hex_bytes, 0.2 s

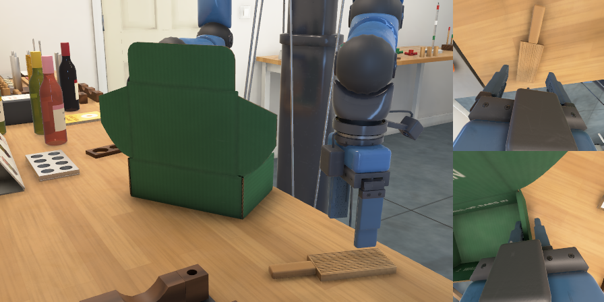R -162 306 923, -21 88 -42, -90 0 43, 26. L 178 299 601, 0 100 0, -18 0 98, 80. Base. Camera 371, 0 30 95, 100 0 0

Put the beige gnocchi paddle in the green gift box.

800800800800800800B9385B80391F80080080025B800800800
